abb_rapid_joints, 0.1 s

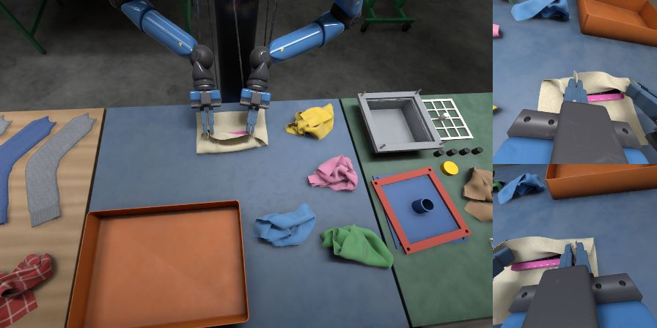R joints -53 -34 120 -51 -51 63, 349 -82 63, 83 10 -55, 16 -98 6, 10. L joints -60 -33 118 -53 -57 77, 339 58 62, 83 -12 -54, -9 -99 8, 2. Torso joints 706. Base. Camera 738 10 704, -39 5 -92, 0 100 6
T_ROB_R: MoveAbsJ [-53.2,-34.4,119.5,-50.8,-51.4,62.7], vmax, fine, tool0;
T_ROB_R: g_MoveTo 10.0;
T_ROB_L: MoveAbsJ [-60.5,-32.6,118.4,-52.6,-56.5,76.5], vmax, fine, tool0;
T_ROB_L: g_MoveTo 2.2;
Set_torso [705.6];
Set_base [0.0,0.0,0.0];

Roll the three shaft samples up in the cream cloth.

T_ROB_R: MoveAbsJ [-46.7,-32.0,121.4,-39.9,-52.2,49.7], vmax, fine, tool0;
T_ROB_R: g_MoveTo 5.6;
T_ROB_L: MoveAbsJ [-52.9,-31.5,121.0,-42.3,-54.6,65.3], vmax, fine, tool0;
T_ROB_L: g_MoveTo 0.0;
Set_base [0.2,0.0,0.0];
